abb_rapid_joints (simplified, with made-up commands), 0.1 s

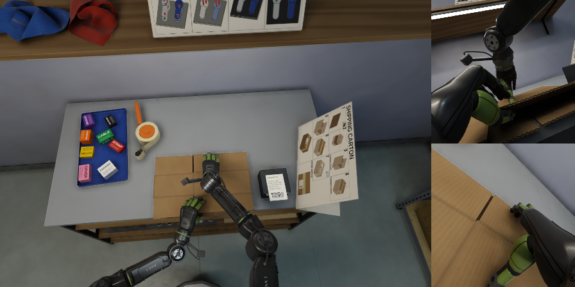R joints 68 15 -78 50 42 -53 48, 689 -128 9, 1 -1 -100, 100 -5 1, 96, tips 15 -36 107, 21 130 107, 4 129 109, -12 131 104, -31 125 83. L joints 37 14 -78 82 -73 -43 130, 545 -98 53, 70 -54 -47, -54 3 -84, 23, tips 16 -18 125, 21 -53 126, 4 -58 125, -12 -52 122, -28 -55 109. Torso joints 458. Base. Camera 244 -113 1237, 44 -5 -90, -9 -100 1
T_ROB_R: MoveAbsJ [68.3,14.9,-77.7,49.8,41.7,-53.4,48.3], v10, fine, tool0;
T_ROB_R: g_MoveTo 96.0;
T_ROB_R: Set_thumb [14.9,-36.2,106.8];
T_ROB_R: Set_index [21.2,129.9,106.6];
T_ROB_R: Set_middle [3.9,129.0,108.9];
T_ROB_R: Set_ring [-12.4,131.2,104.0];
T_ROB_R: Set_little [-30.9,125.0,83.1];
T_ROB_L: MoveAbsJ [37.4,14.4,-78.2,81.6,-73.1,-43.4,130.1], v10, fine, tool0;
T_ROB_L: g_MoveTo 22.8;
T_ROB_L: Set_thumb [16.1,-18.1,124.6];
T_ROB_L: Set_index [20.9,-53.4,125.7];
T_ROB_L: Set_middle [4.2,-58.4,125.0];
T_ROB_L: Set_ring [-12.4,-52.5,122.0];
T_ROB_L: Set_little [-28.2,-55.5,109.5];
Set_torso [457.5];
Set_base [0.0,0.0,0.0];

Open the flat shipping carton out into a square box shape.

T_ROB_R: MoveAbsJ [67.8,14.3,-77.7,48.2,43.1,-53.7,47.0], v80, fine, tool0;
T_ROB_R: Set_thumb [15.9,-35.2,106.7];
T_ROB_R: Set_index [21.2,129.8,106.7];
T_ROB_R: Set_middle [3.9,117.0,113.9];
T_ROB_R: Set_little [-31.0,125.0,83.1];
T_ROB_L: MoveAbsJ [36.7,14.3,-78.5,81.3,-74.2,-43.8,130.8], v40, fine, tool0;
T_ROB_L: g_MoveTo 17.9;
T_ROB_L: Set_thumb [15.2,-19.9,124.5];
T_ROB_L: Set_index [20.9,-51.2,125.5];
T_ROB_L: Set_middle [4.2,-54.4,125.0];
T_ROB_L: Set_ring [-12.4,-50.8,121.9];
T_ROB_L: Set_little [-28.0,-53.1,109.4];
